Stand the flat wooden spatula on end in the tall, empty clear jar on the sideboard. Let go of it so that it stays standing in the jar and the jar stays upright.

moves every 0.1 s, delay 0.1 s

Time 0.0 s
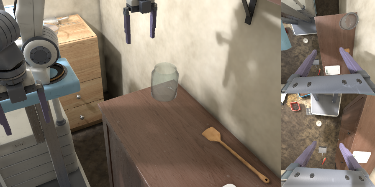C539 R433623370500600500589500546080e369529390 L502612462500600500589500546080e435525444

hold
R500502500 L500502500
R500508500e500508500 L500508500e500508500
R500517500e500517500 L500517500e500517500
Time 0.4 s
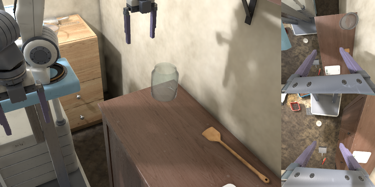C539 R433624370500600500589500546080e370530390 L502612462500600500589500546080e435525444

R500526500e500524500 L500526500e500524500
R500530500e501527500 L500530500e501526500
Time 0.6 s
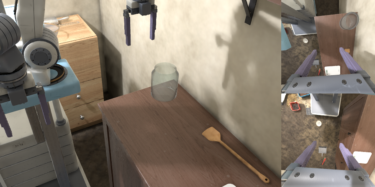C539 R433627370500600500589500546080e370534390 L502616462500600500589500546080e435529444

R500530500e501527500 L500530500e501526500
R500529500e501527500 L500529500e501526500
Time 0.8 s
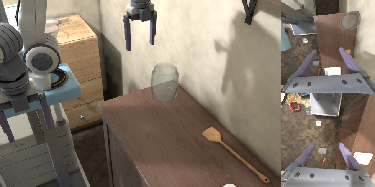C539 R433633370500600500589500546080e370539390 L502621462500600500589500546080e435534444

R500526500e500526500 L500526500e500526500
R500526500e500526500 L500526500e500526500
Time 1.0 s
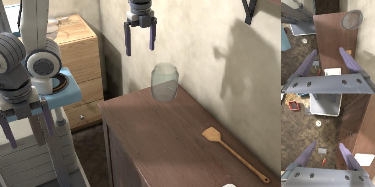C539 R433638370500600500589500546080e370543390 L502626462500600500589500546080e435539444

R500525500e500526500 L500525500e499526500
R500524500e499526500 L500524500e499526500
